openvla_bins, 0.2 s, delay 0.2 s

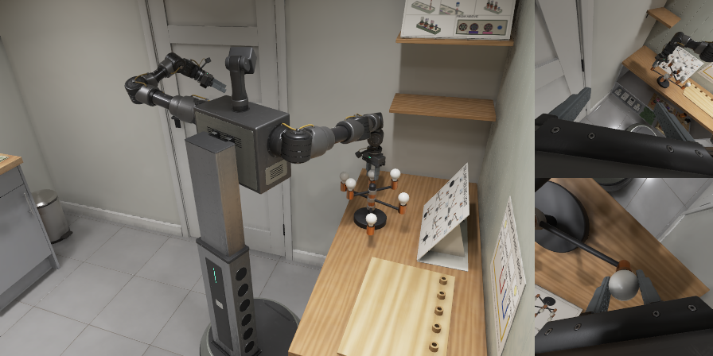R 515 -12 2067, 5 87 50, -51 -41 76, 43. L -224 -461 2159, 86 44 26, 9 37 -92, 110. Base. Camera 1186, -5 -86 -50

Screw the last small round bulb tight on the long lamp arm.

128 128 128 128 128 128 146 128 128 128 128 128 128 255 128 128 128
